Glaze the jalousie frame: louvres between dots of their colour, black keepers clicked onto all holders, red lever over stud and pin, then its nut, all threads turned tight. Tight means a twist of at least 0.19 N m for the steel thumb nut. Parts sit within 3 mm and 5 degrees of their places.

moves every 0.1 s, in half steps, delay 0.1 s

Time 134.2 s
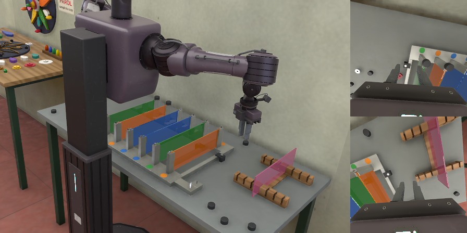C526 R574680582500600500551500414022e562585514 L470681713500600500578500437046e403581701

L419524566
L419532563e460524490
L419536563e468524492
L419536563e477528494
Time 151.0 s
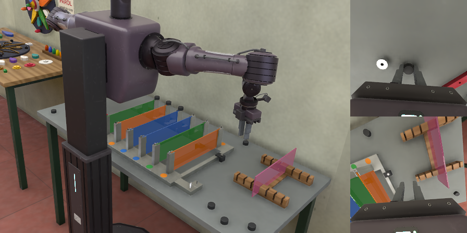C526 R574680583500600500551500414022e562585515 L408721718500600500578500437026e369596687

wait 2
L512486492
L526470485
L548456475
L566448466
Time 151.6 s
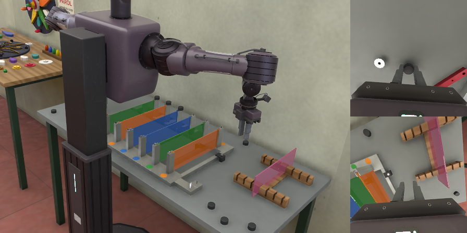C526 R574680583500600500551500414022e562585515 L412717716500600500578500437026e368595686

L578446458
L586450455
L586452455
L586452455
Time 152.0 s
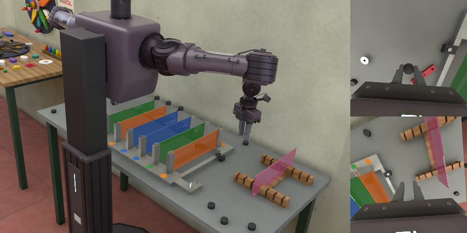C526 R574680583500600500551500414022e562585515 L430706707500600500578500437026e371595688

L586452455
L586454455e566490538
L587456454
L588458456
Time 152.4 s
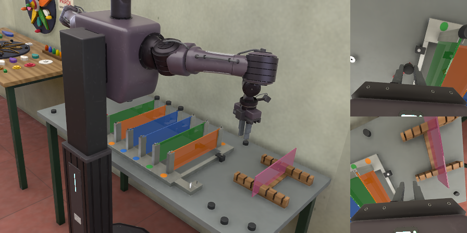C526 R574680583500600500551500414022e562585515 L450696698500600500578500437026e381594695

L589464453
L589470453
L591476452
L593482453
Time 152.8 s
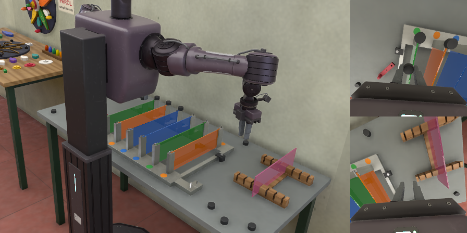C526 R574680583500600500551500414022e562585514 L470688687500600500578500437026e400593701

L595486452e611486506
L594488450e613476497
L593492453e609486488
L593496453e607496477
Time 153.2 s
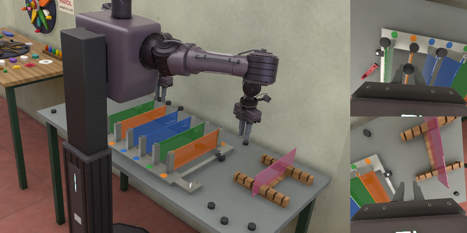C526 R574680583500600500551500414022e562585514 L491685677500600500578500437026e424590702

L592496451e606486468
L593498453e602488462
L592504454e595504454
L584510457e585512451
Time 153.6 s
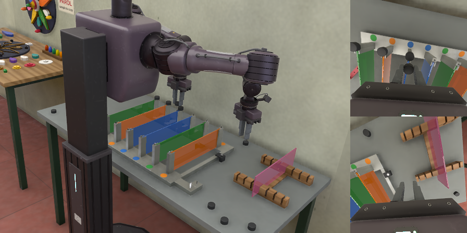C526 R574680582500600500551500414022e562584514 L513685666499600500578500437026e448588695

L570512464
L553514472
L533512481
L519506490
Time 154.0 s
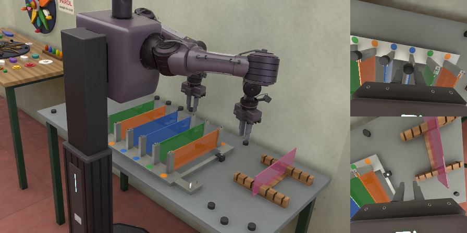C526 R575680582500600500551500414022e562585514 L527689658499600500578500437026e463591685

L507502496
hold
hold
hold
hold
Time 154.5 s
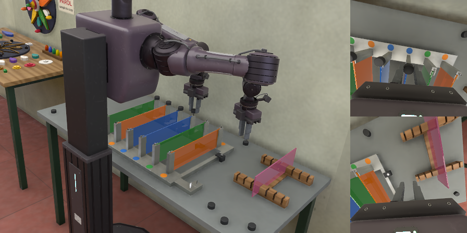C526 R574680582500600500551500414022e562585514 L529689658500600500578500437026e466592683

L494500502
hold
hold
hold
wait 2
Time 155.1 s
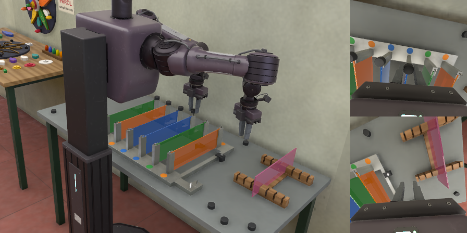C526 R574680582500600500551500414022e562585514 L529689658500600500578500437026e465592683

hold
L497504499
L497508499
L497512499
L497512499
L497508499
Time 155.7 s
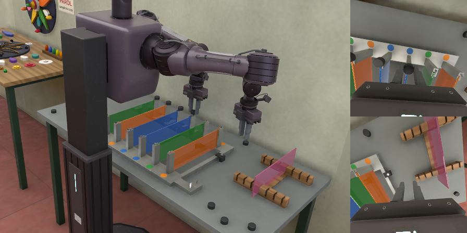C526 R574680582500600500551500414022e562585514 L529691658500600500578500437026e466593683

hold
hold
hold
L497500499
L497502499500500500510
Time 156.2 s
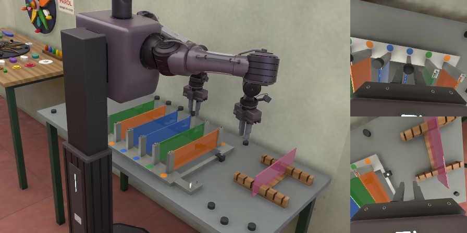C526 R574680582500600500551500414022e562585514 L529693658500600500578500437026e466594683

L497502499500500500509
hold
hold
hold
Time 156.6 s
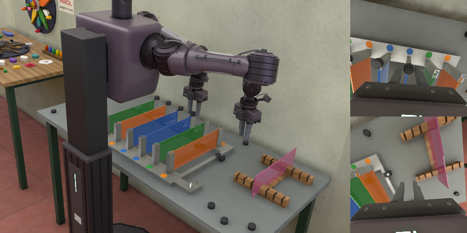C526 R574680582500600500551500414022e562585514 L529693658500600500578500437035e466594683

hold
L496496501
L496484501
L497472499
L497478499
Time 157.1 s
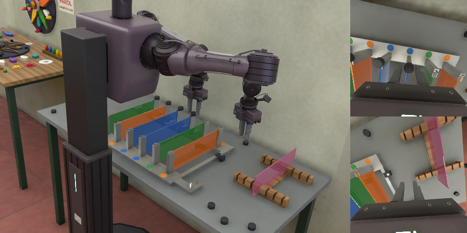C526 R574680582500600500551500414022e562585514 L529691658500600500578500437035e466593683

hold
hold
L497500499500500500481
hold
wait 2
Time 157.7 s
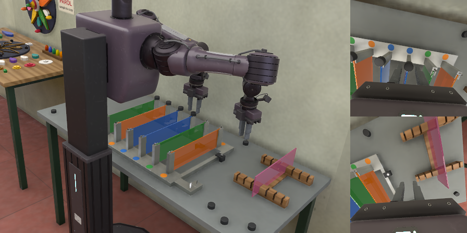C526 R574680582500600500551500414022e562585514 L529689658500600500578500437034e466592683

hold
hold
L497500499
L497508499
L497520499
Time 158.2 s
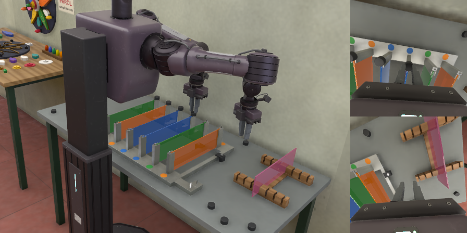C526 R574680582500600500551500414022e562585514 L529689658500600500578500437016e466592683

L497522499
L496530501
L496534501
hold
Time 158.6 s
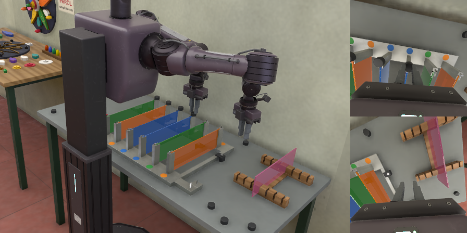C526 R574680582500600500551500414022e562585515 L529690658500600500578500437016e466593683

L494518499
L494506499
L494502499500500500500
hold
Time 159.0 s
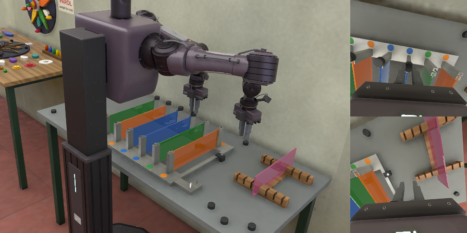C526 R575680582500600500551500414022e562585515 L529690658500600500578500437016e466593683

hold
hold
R497502481500508500523 L493482500
R496508457500516500500 L486462504e493466507
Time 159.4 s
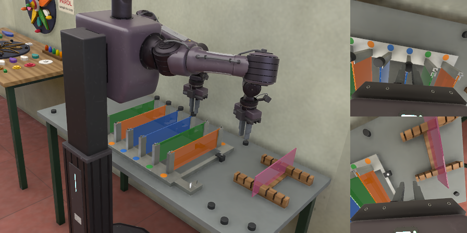C526 R574680582500600500551500414022e562585514 L529690658500600500578500437016e465593683

R495514431500526500500 L466454518e476450518
R495518412500532500500 L440460532e451458535
R493520406500536500500e442540426 L420474546
R493520406499536498500 L407490554
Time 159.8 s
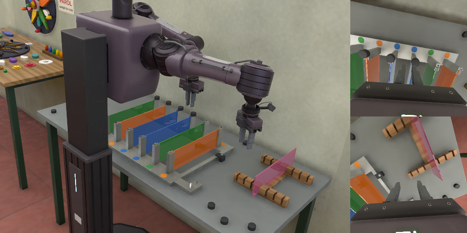C526 R574683568500600500535500406045e554592501 L522682661500600500578500437016e459584688

R495522405499536498500e438508443 L402498558
R498522406500536500500e437492448 L402498558
R497522401500536500500e441484458 L403496557
R498522403499536498500e442486464 L402498555
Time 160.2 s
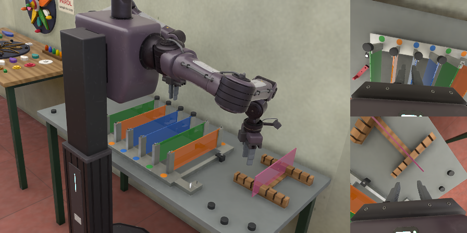C526 R573688548500600500508500400045e538595487 L501681674501600500578500437016e438582699

R498526406499536498500 L402498555
R498530410500538500500 L402498558
R497534411500536500500 L402498558
R496536414500536500500 L403498557
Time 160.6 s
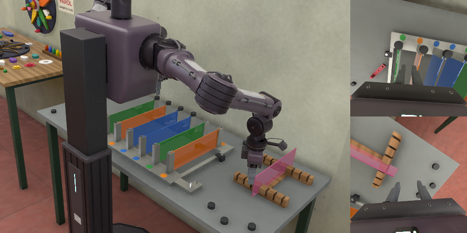C526 R573694527500600500479500402045e525593480 L480680687500600500578500437016e414581702

R495542417500534500500e469508489 L402498555
R496544421499532498500 L404498554
R498542435499526498500 L412498551
R497538449500520500500 L424498545
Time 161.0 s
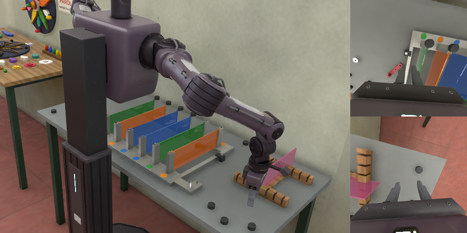C526 R573703508500600500455500411045e518594477 L459680699500600500578500437016e390584698

R500528467500514500500 L444498532
R498516479500508500500 L466500520
R499506491500504500500 L482500509
hold
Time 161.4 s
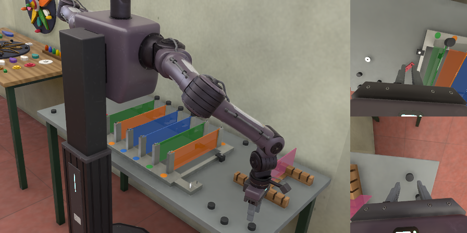C526 R572710500500600500445500417045e519594478 L447680707500600500578500437016e378587693

hold
hold
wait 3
R496500501
hold
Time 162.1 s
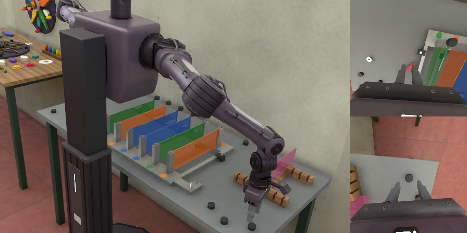C526 R573710500500600500444500417045e519594478 L446680707500600500578500437016e378587693

hold
R500498500
R500500500
R499512498
R499528496e513514506
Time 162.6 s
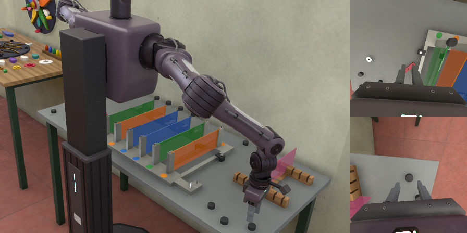C526 R572710500500600500444500417045e519594478 L446680707500600500578500437016e378587693

R501540497
R501544497499500498460
R498534497499500498460
R499518498500500500460
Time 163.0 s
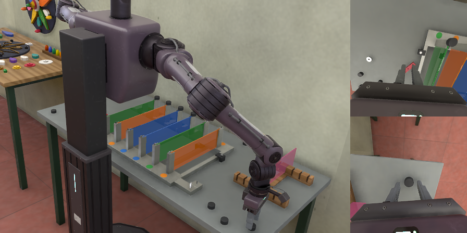C526 R573719499500600500444500417045e523597479 L446680707500600500578500437016e378587693

R499506498
R497502499500500500460
R496500501500500500472
hold
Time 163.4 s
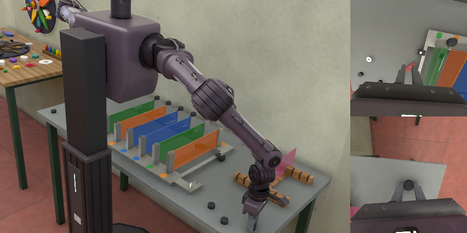C526 R573721499500600500444500417027e525598480 L446680707500600500578500437016e378587693

L500500500
hold
hold
hold
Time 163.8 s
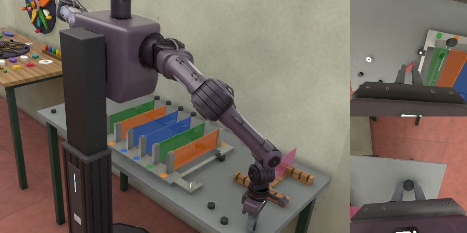C526 R573721499500600500444499417026e525598480 L446680707500600500578500437016e378587693

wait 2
R497480509502504499500
R497458524502510499500
R494438542499516498500e471496488
R490424562500522500500e476502492
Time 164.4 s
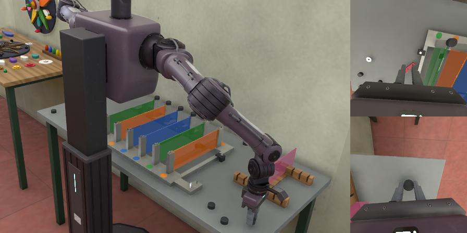C526 R572715503500600500440500420026e522597479 L446680707500600500578500437016e378587693

R489420574500526500500e485502495
R490422579500530500500e501502502
R490432583500532500500
R490442586501532502500e540488514
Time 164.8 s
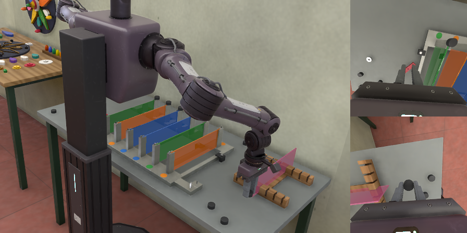C526 R570698519501600500425500434026e518597477 L446680707500600500578500437016e378587693

R490454590501532502500e560476522
R486466595500534500500e566484528
R487476600500538500500
R488484601501538502500
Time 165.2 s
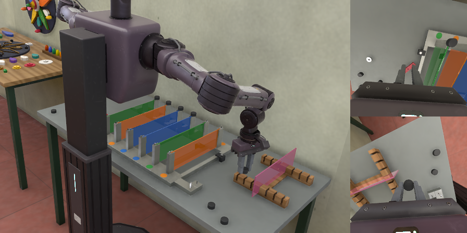C526 R568689540501600499410500456026e529593482 L446680707500600500578500437016e378587693

R486490603501538502500
R486492603502540499500
R486492603502540499500
R486492603500540500500
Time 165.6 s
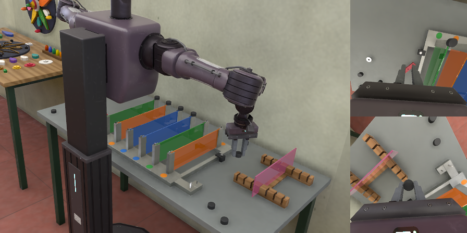C526 R566687563500600500401500484026e547593494 L446680707500600500578500437016e378587693

R485492604500540500500
R487492604502538499500e563486602 Le503500501
R486492603502538499500e553484606
R488490601501540502500e542488607
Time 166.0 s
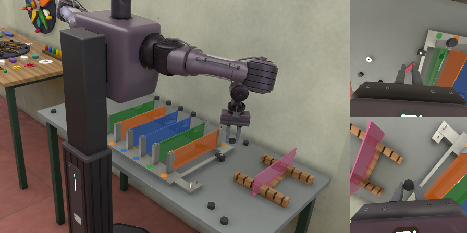C526 R563686586501600499401501513026e562591515 L446680707500600500578500437016e378587693

R485494601501540502500
R489494603502538499500
R488498599502538499500
R488502594502536499500
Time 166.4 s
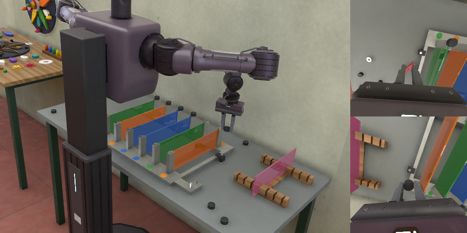C526 R561685609500600500409500541026e570590538 L446680707500600500578500437016e378587693

R490512579500530500500
R490520562500524500500
R494520545503518501500
R497514528503512501500e495506537
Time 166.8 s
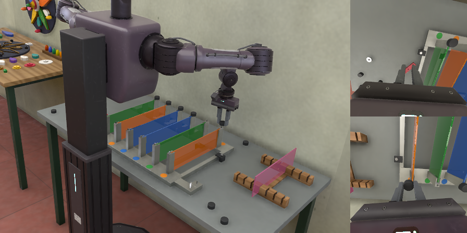C526 R559688626500600499420501560026e570593557 L446680707500600500578500437016e378587693

R500506512
hold
hold
hold
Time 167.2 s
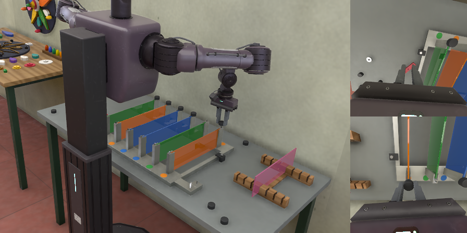C526 R559690629500600500422500563026e570593561 L446680707500600500578500437016e378587693

hold
hold
R499498496
R501498494
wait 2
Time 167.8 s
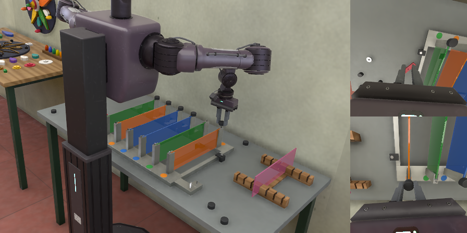C526 R559689628500600500422500563026e570593561 L446680707500600500578500437016e378587693

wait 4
R499504498
R499510498
R498514497
R499514496
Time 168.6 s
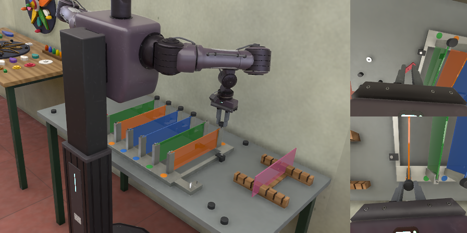C526 R559691629500600500422500563026e570594561 L446680707500600500578500437016e378587693

hold
hold
hold
R499502498
R499504498500500500510
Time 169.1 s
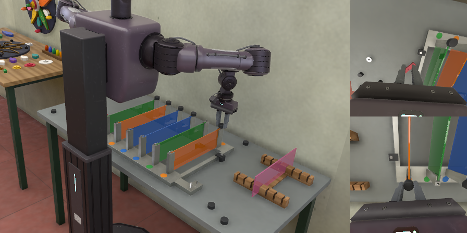C526 R559693628500600500422500563026e570595561 L446680707500600500578500437016e378587693

R501502497500500500509
R501500497
hold
hold
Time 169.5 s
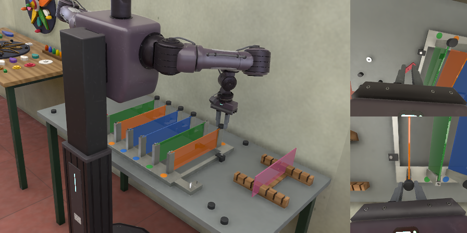C526 R559693628500600500422500563036e570595561 L446680707500600500578500437016e378587693

hold
R499496498
R499484498
R499472498
R501478497
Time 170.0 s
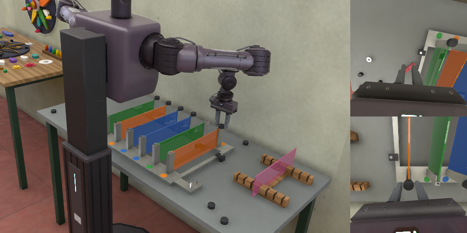C526 R559692628500600500422500563035e570594561 L446680707500600500578500437016e378587693

hold
hold
R501500497500500500481
hold
hold
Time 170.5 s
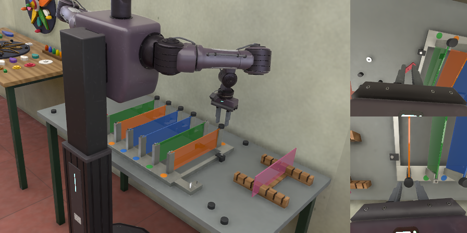C526 R559689628500600500422500563035e570593561 L446680707500600500578500437016e378587693

hold
hold
hold
R499500498
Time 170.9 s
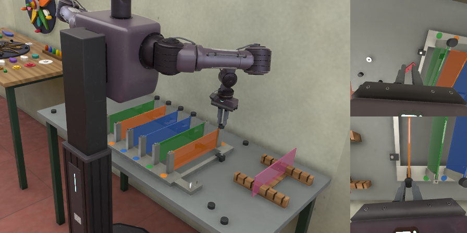C526 R559689628500600500422500563016e570593561 L446680707500600500578500437016e378587693

R499510498
R498520497
R499524496
R499530496500500500500
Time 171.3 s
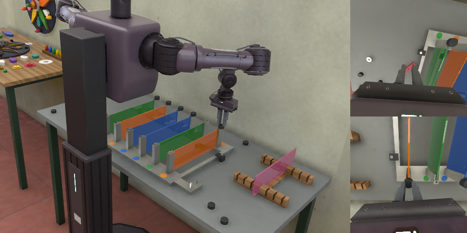C526 R559690629500600500422500563016e570594561 L446680707500600500578500437016e378587693

R499534496
R499532496
R499520496
R499506496
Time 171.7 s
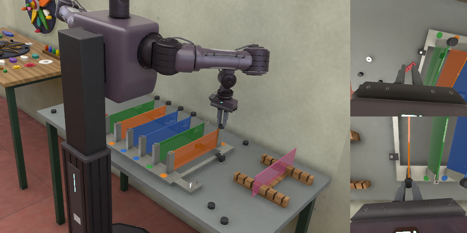C526 R559690629501600500422500563016e570594561 L446680707500600500578500437016e378587693

R499504496
hold
hold
hold
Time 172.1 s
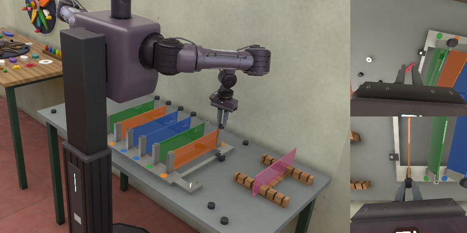C526 R559690629500600500422500563016e570594561 L446680707500600500578500437016e378587693

R503484498e501486504
R510466501502500499529
R529456512503498498500
R551460519505496497500e499470506
